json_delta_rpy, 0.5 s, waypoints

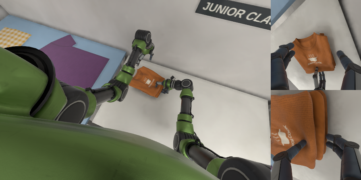R 523 -15 51, 4 36 -93, -10 -92 -37, 51, tips 0 -34 145, 12 35 146, -12 34 146. L 637 174 177, -16 11 -98, 79 -58 -19, 114, tips 0 66 145, 12 -65 146, -12 -65 147. Base. Camera 90 23 883, 38 15 -91, 38 -93 0

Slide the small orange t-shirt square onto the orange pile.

{"right": {"position": {"x": 0.5, "y": -3.6, "z": -0.3}, "rotation": {"roll": 1.9, "pitch": -0.3, "yaw": -1.7}, "grip": 0.40, "thumb": {"thumb_x": 0.0, "thumb_y": 0.0, "thumb_z": 1.0}, "index": {"index_x": 0.0, "index_y": -1.0, "index_z": 0.0}, "middle": {"middle_x": 0.0, "middle_y": -1.0, "middle_z": 0.0}}, "left": {"position": {"x": 0.0, "y": -0.1, "z": 0.0}, "thumb": {"thumb_x": 0.0, "thumb_y": -0.9, "thumb_z": 0.2}, "index": {"index_x": 0.0, "index_y": 0.7, "index_z": 0.0}, "middle": {"middle_x": 0.0, "middle_y": -0.2, "middle_z": -0.4}}, "base": {"forward": -0.1, "left": -0.2, "turn_left": 0.0}}
